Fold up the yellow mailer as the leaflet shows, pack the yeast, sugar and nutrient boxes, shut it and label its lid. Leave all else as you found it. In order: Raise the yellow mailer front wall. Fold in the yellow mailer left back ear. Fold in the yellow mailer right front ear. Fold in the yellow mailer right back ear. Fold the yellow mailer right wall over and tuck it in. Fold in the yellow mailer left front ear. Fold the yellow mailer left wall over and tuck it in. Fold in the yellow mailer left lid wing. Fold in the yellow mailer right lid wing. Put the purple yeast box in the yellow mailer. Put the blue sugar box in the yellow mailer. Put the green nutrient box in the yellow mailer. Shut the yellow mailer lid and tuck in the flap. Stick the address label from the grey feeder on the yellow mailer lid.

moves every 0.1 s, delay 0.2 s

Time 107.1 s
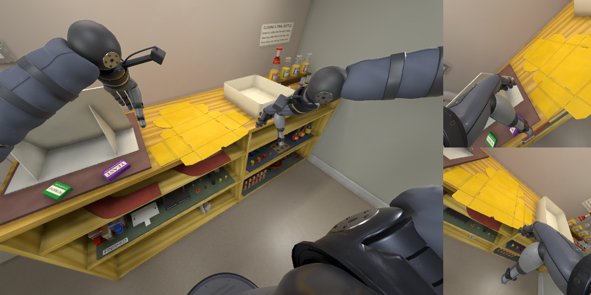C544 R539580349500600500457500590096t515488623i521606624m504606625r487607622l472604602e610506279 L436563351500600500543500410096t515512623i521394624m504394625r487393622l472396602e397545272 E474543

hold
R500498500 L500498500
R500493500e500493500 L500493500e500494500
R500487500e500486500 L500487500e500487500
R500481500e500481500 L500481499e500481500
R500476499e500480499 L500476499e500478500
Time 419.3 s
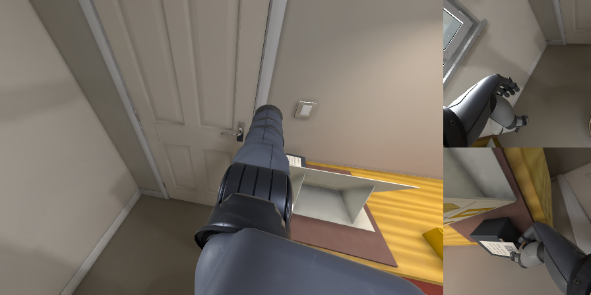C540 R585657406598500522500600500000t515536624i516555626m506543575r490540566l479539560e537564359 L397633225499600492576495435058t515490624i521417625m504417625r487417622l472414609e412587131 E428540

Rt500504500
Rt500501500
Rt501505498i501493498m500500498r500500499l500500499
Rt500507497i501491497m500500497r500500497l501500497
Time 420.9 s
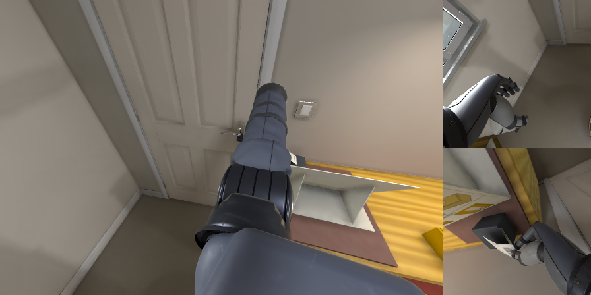C540 R577644407597510522488599504000t515539624i517550625m506544565r490541558l479541553e536546359 L397633225499600492576495435058t515490624i521417625m504417625r487417622l472414609e412587131 E428540

R461491485499487498500
R458494480500480500500
R456497475500475501500
R454500472500472501500
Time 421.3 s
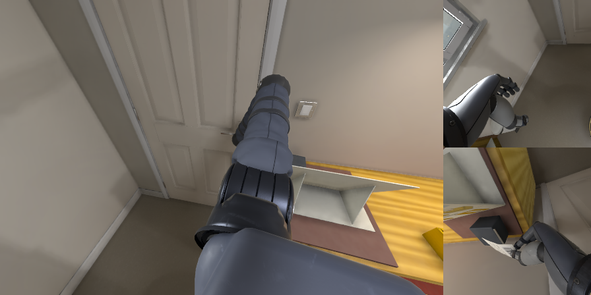C540 R560639402591509540490599501000t515539624i517550625m506544565r490542558l478541552e536539357 L397633225499600492576495435058t515490624i521417625m504417625r487417622l472414609e412587131 E428540

R451503471500471501500
R449505471500471501500
R447507470500471501500
R445507470499471502500
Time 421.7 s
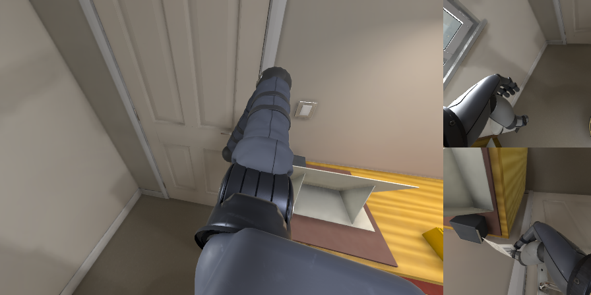C540 R539640391567510573489599497000t515539624i517550625m506544565r490542558l478541552e535537358 L397633225499600492576495435058t515490624i521417625m504417625r487417622l472414609e412587132 E428540

R443506470499471502500
R443506469499472501500
R443505468499472501500
R443503468499472501500
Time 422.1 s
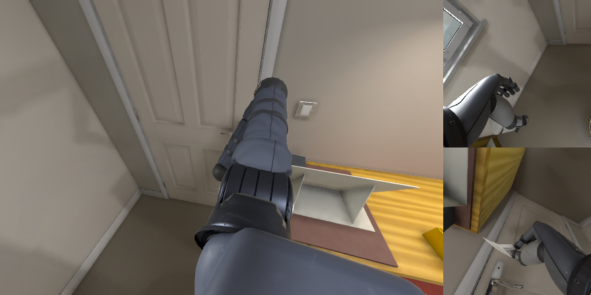C540 R516643381535512593488599491000t515539624i517550625m506544565r490542558l478541552e535543359 L397633225499600492576495435058t515490624i521417625m504417625r487417622l472414609e412587131 E428540

R443502468500473501500
R443501468500474500500
R443499468499474500500
R443498467498474501500
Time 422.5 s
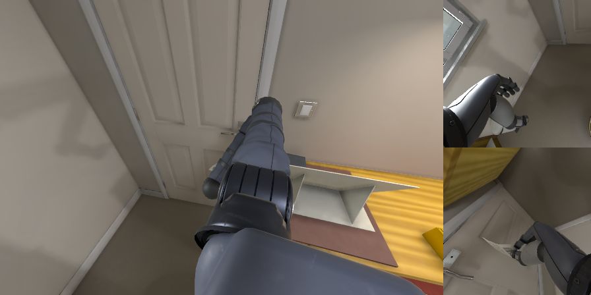C540 R487644365492514599493599486000t515539624i517550625m506544565r490542558l478541552e535562359 L397633225499600492576495435058t515490624i521417625m504417625r487417622l472414609e412587131 E428540

R444498465498474501500
R445497464499474500500
R446497464499475500500e485531495
R446496464499475500500
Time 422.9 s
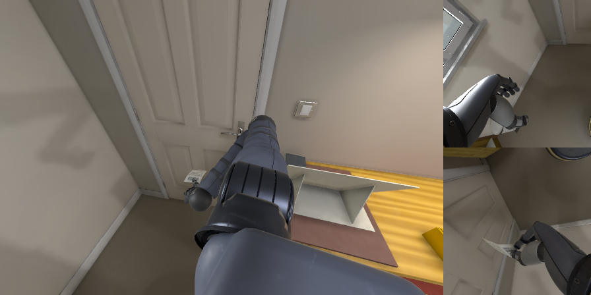C540 R461643350456516588498598481000t515539624i517550625m506544565r490542558l478541552e533577358 L397633225499600492576495435058t515490624i521417625m504417625r487417622l472414609e412587131 E428540

R447495463499474500500
R448495461499474500500
R449493459499474500500
R450492458498474499500
